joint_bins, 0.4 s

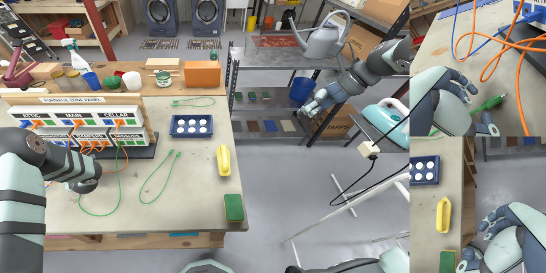R joints 167 43 4 92 34 -60 13, 461 -333 351, -19 80 -57, 59 -37 -72, 20, tips 14 17 91, 14 62 92, 5 37 62, -8 34 55. L joints 107 17 2 94 39 24 91, 536 433 25, 54 3 -84, 4 -100 -1, 19, tips 14 -17 90, 14 -62 92, 6 -36 63, -8 -34 55. Torso joints 825. Base. Head -8 49. Camera 132 -12 676, 65 -10 -75, -15 -99 0

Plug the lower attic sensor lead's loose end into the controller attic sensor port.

128 128 128 128 128 128 128 63 128 128 128 128 128 128 128 128 128 128 128 128 126 128 128 125 127 127 127 53 128 127 128 128 129 128 128 128 128 128 128 128 128 128 128 128 128 128
